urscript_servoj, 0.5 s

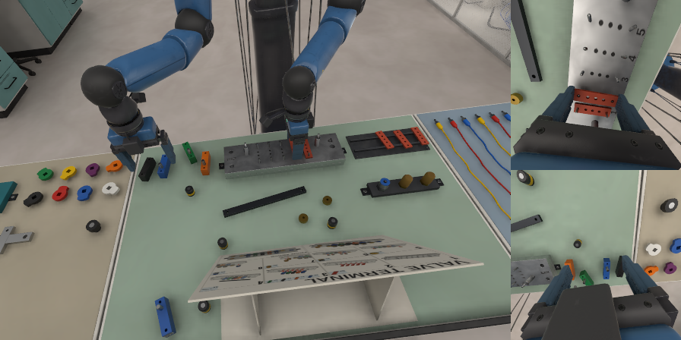R joints 33 14 90 0 -104 -33, 450 -452 162, 0 0 -100, 0 -100 0, 94. L joints -40 12 74 0 -86 126, 402 -58 59, 0 0 -100, -100 8 0, 75. Torso joints 845. Base. Camera 913 -233 659, -60 5 -80, 19 98 -7
servoj([0.5688, 0.2397, 1.5715, -0.0002, -1.8114, -0.5688]) # right
rq_move(0) # right
servoj([-0.7058, 0.2022, 1.2997, -0.0020, -1.5060, 2.1948]) # left
rq_move(51) # left
set_torso([0.845])
set_base([0.000, 0.000, 0.0000])

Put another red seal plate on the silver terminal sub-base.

servoj([-0.7053, 0.2093, 1.2493, -0.0019, -1.4617, 2.1944]) # left
rq_move(81) # left
set_base([0.000, 0.000, -0.0002])
